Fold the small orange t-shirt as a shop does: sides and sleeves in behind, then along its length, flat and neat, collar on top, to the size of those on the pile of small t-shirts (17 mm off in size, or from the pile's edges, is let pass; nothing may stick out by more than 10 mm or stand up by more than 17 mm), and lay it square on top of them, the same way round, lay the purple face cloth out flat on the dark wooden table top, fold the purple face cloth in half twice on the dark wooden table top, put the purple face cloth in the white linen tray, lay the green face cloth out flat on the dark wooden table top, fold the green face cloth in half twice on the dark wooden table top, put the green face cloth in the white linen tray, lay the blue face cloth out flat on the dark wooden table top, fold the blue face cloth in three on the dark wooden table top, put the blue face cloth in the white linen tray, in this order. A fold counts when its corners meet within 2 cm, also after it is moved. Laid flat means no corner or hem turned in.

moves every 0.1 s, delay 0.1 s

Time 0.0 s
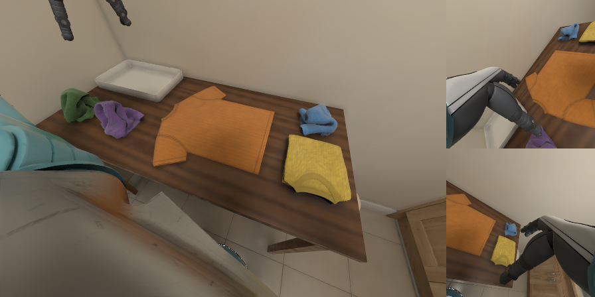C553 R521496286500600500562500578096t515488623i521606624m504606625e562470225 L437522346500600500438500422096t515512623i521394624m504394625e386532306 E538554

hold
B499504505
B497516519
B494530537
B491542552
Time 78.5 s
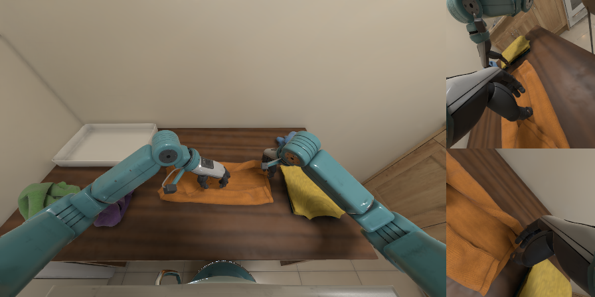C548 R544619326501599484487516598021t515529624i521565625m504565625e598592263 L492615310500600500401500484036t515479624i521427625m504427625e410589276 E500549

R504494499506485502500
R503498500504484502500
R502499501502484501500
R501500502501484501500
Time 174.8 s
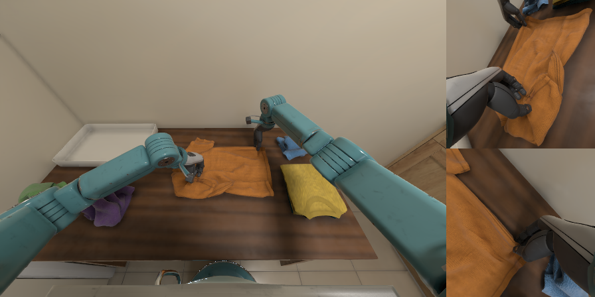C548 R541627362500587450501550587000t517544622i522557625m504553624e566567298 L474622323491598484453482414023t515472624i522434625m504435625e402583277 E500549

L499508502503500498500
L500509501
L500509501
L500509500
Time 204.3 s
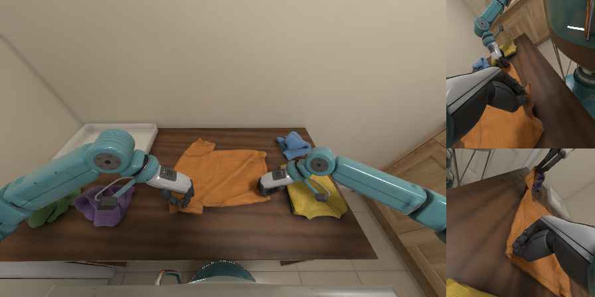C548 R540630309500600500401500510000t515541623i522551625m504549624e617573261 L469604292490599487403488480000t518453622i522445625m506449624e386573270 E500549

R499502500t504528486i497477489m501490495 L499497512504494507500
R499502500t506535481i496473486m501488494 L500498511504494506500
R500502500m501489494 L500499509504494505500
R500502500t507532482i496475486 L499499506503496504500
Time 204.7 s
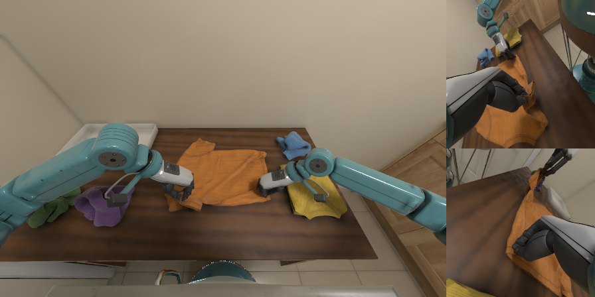C548 R540631309500600500401500510000t513545622i521548625m504547624e617574262 L468603297483598491406481471000t518453622i522445625m506449624e389572274 E500549

R500501500t507531482i496476486 L499499503502498502500
hold
hold
hold
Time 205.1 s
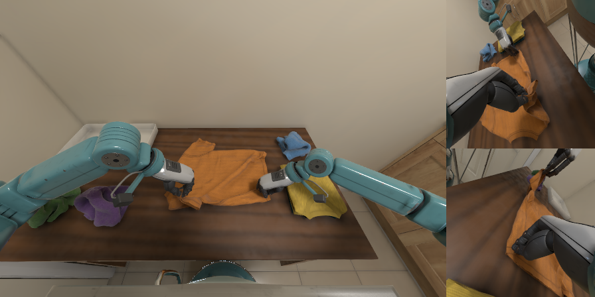C548 R540631309500600500401500510000t513546622i522546624m504548625e617574262 L468602298481598493408479468000t518453622i522445625m506449624e390572275 E500549

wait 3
R500502500
R500504500
R500506500
R500506500
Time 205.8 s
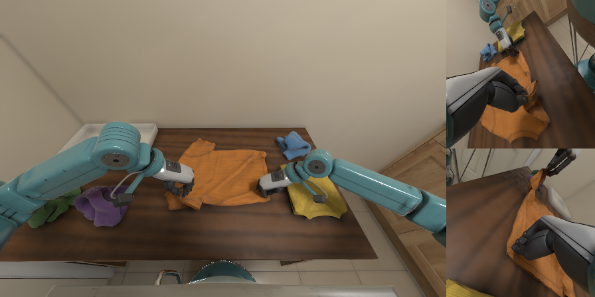C548 R540632309500600500401500510000t513546622i521546624m504548625e616574261 L468602298481598493408479468000t518453622i522445625m506449624e390572275 E500549

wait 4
R501501499
hold
hold
R500502500
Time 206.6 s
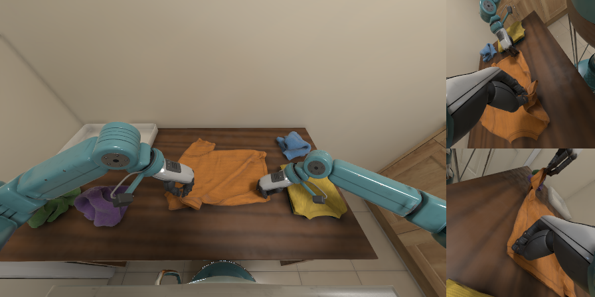C548 R540632309500600501401500510000t513546622i521546624m504547624e616575261 L468602298481598493408479468000t518453622i522445625m506449624e390572275 E500549

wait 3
R502502498500499500500
R503501497
R505501495499498500500
R507502494499498500500
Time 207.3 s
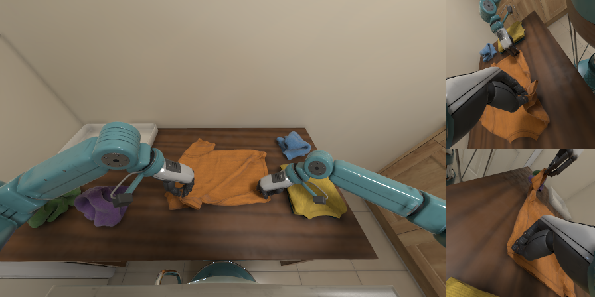C548 R541632308499600500400499509000t513546622i521546624m504547624e617574261 L468602298481598493408479468000t518453622i522445625m506449624e390572275 E500549

R507502494500498500500
R507502494500498500500
R508502494499498500500
R508502494499498499500
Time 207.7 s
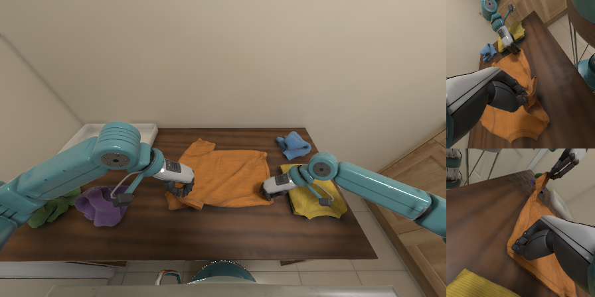C548 R544632306499600501400499506000t513546622i521546624m504547624e619573259 L468602298481598493408479468000t518453622i522445625m506449624e390572275 E500549

R507502493499498499500
R507502493499498500500
R508502493499498500500
R507502494500497500500
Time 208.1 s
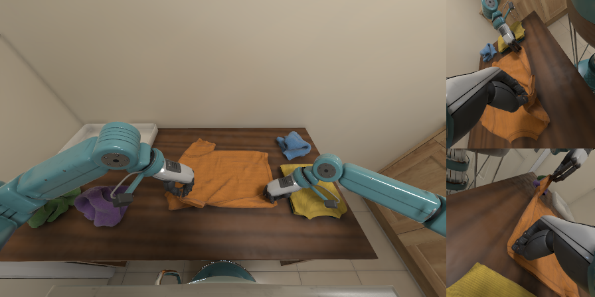C548 R546632303499600500400499503000t513546622i521546624m504547624e621571257 L468602298481598493408479468000t518453622i522445625m506449624e390572275 E500549

R506502494
R505502496
R503502497
hold
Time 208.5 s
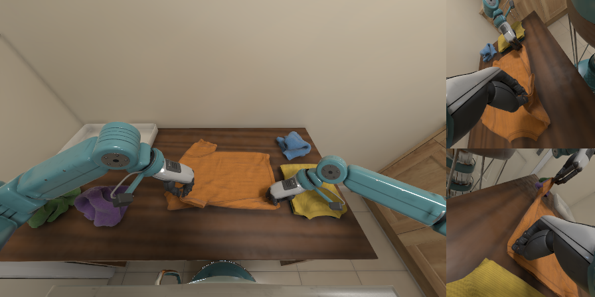C548 R548632302499600500400499501000t513546622i521546624m504547624e622571255 L468602298481598493408479468000t518453622i522445625m506449624e390572275 E500549

R501502499
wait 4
L501500505499497501500
L502500510499493502500
L503500516499489503500
